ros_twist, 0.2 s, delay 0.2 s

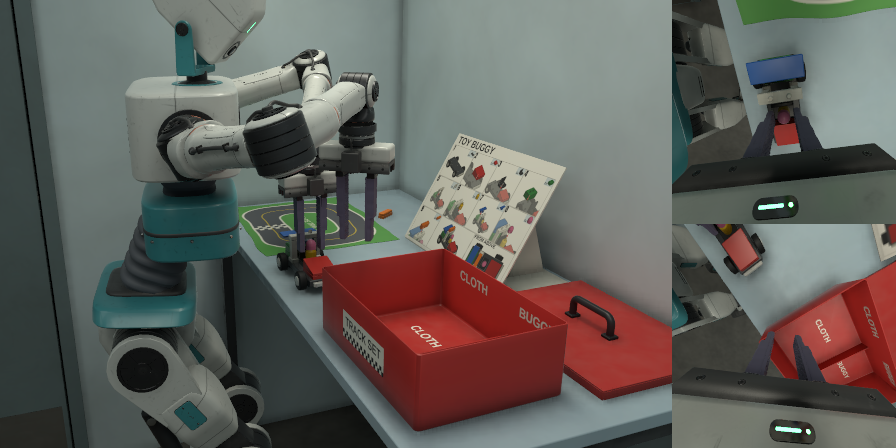R 339 -271 966, 0 0 -100, 88 -48 0, 36. L 294 -18 860, 0 0 -100, 98 19 0, 35. Base. Camera 66 -1469 1375, 18 93 -30, 98 -19 -1

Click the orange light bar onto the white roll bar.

right_twist: {linear: {x: 0.000, y: 0.000, z: 0.000}, angular: {x: 0.00, y: 0.00, z: 0.00}}
right_gripper: {position: 0.036}
left_twist: {linear: {x: 0.026, y: 0.033, z: 0.164}, angular: {x: 0.00, y: 0.00, z: 0.17}}
left_gripper: {position: 0.075}
cmd_vel: {linear: {x: 0.000, y: 0.000}, angular: {z: 0.00}}
